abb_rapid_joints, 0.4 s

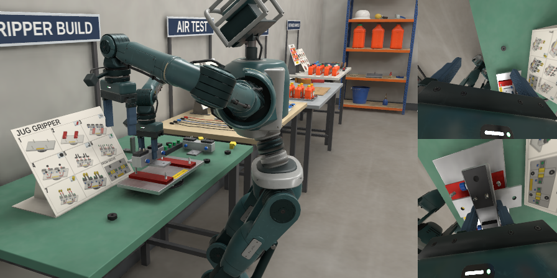R joints 97 10 -104 98 -83 76 17, 391 29 122, -3 2 -100, 93 -35 -3, 40. L joints 143 72 -122 106 -71 104 -103, 382 383 316, 0 0 -100, 71 -71 0, 110. Torso joints 387. Base. Camera 65 1425 578, 7 -96 -27, -100 -8 0
T_ROB_R: MoveAbsJ [97.3,10.3,-103.7,98.0,-82.9,75.8,16.6], vmax, fine, tool0;
T_ROB_R: g_MoveTo 39.9;
T_ROB_L: MoveAbsJ [142.7,72.4,-121.8,105.9,-70.5,104.1,-103.3], vmax, fine, tool0;
T_ROB_L: g_MoveTo 110.0;
Set_torso [387.2];
Set_base [0.0,0.0,0.0];

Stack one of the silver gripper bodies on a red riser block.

T_ROB_R: MoveAbsJ [96.8,4.0,-103.2,95.2,-83.4,75.8,20.4], vmax, fine, tool0;
T_ROB_R: g_MoveTo 0.3;
T_ROB_L: MoveAbsJ [142.8,72.4,-121.8,106.0,-70.5,104.1,-103.2], vmax, fine, tool0;
